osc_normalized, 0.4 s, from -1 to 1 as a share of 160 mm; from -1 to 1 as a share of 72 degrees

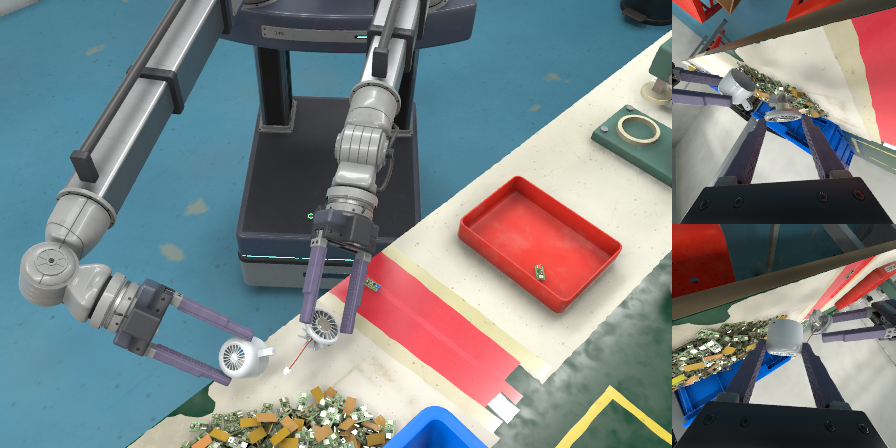R 898 -82 76, 18 89 -43, -70 42 58, 51. L 843 34 80, 90 -15 -41, -12 81 -57, 52. Camera 1265 63 803, -63 -3 -78, -5 100 0

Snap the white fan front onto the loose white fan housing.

[-0.024, 0.057, 0.038, 0.119, 0.314, -0.259, -0.03, 0.043, -0.019, 0.022, -0.336, 0.053, 0.108, -0.15]
